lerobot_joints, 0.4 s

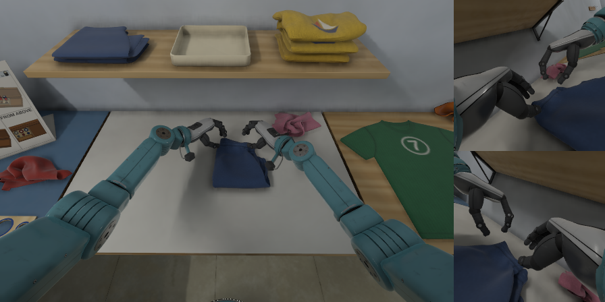R joints 37 11 -28 59 84 -20 -47, 644 -76 68, 39 50 -77, 78 26 57, 28, tips 15 25 124, 21 68 126, 4 69 125. L joints 46 5 -29 45 86 -34 -54, 640 25 69, 20 -53 -83, -74 47 -48, 28, tips 15 -25 125, 21 -68 125, 4 -68 125. Torso joints 355. Base. Head 0 50. Camera 130 0 607, 65 0 -76, 0 -100 0
{"right_j1.pos": 36.5, "right_j2.pos": 11.1, "right_j3.pos": -28.4, "right_j4.pos": 58.8, "right_j5.pos": 83.7, "right_j6.pos": -20.1, "right_j7.pos": -46.6, "right_grip.pos": 29, "right_thumb_x.pos": 14.5, "right_thumb_y.pos": 25.3, "right_thumb_z.pos": 124.5, "right_index_x.pos": 21.5, "right_index_y.pos": 68.4, "right_index_z.pos": 125.6, "right_middle_x.pos": 3.8, "right_middle_y.pos": 68.6, "right_middle_z.pos": 125.2, "left_j1.pos": 46.4, "left_j2.pos": 5.0, "left_j3.pos": -28.8, "left_j4.pos": 44.7, "left_j5.pos": 86.0, "left_j6.pos": -34.5, "left_j7.pos": -54.1, "left_grip.pos": 29, "left_thumb_x.pos": 15.2, "left_thumb_y.pos": -25.2, "left_thumb_z.pos": 124.6, "left_index_x.pos": 21.1, "left_index_y.pos": -68.3, "left_index_z.pos": 125.3, "left_middle_x.pos": 3.9, "left_middle_y.pos": -68.1, "left_middle_z.pos": 125.4, "t1.pos": 354.5, "forward.pos": 0.0, "left.pos": 0.0, "turn_left.pos": 0.0, "pan.pos": 0.0, "tilt.pos": 49.7}

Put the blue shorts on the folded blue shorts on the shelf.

{"right_j1.pos": 33.9, "right_j2.pos": 14.4, "right_j3.pos": -29.2, "right_j4.pos": 67.0, "right_j5.pos": 74.7, "right_j6.pos": -20.1, "right_j7.pos": -35.0, "right_grip.pos": 29, "right_thumb_x.pos": 15.3, "right_thumb_y.pos": 25.4, "right_thumb_z.pos": 124.3, "right_index_x.pos": 21.5, "right_index_y.pos": 68.3, "right_index_z.pos": 125.6, "right_middle_x.pos": 3.6, "right_middle_y.pos": 68.6, "right_middle_z.pos": 125.3, "left_j1.pos": 42.8, "left_j2.pos": 9.1, "left_j3.pos": -31.6, "left_j4.pos": 56.0, "left_j5.pos": 80.7, "left_j6.pos": -33.5, "left_j7.pos": -44.1, "left_grip.pos": 29, "left_thumb_x.pos": 15.1, "left_thumb_y.pos": -25.2, "left_thumb_z.pos": 124.9, "left_index_x.pos": 21.0, "left_index_y.pos": -68.2, "left_index_z.pos": 125.9, "left_middle_x.pos": 3.6, "left_middle_y.pos": -68.9, "left_middle_z.pos": 125.3, "t1.pos": 353.9, "forward.pos": -0.1, "left.pos": 0.0, "turn_left.pos": 0.0, "pan.pos": -0.1, "tilt.pos": 49.5}
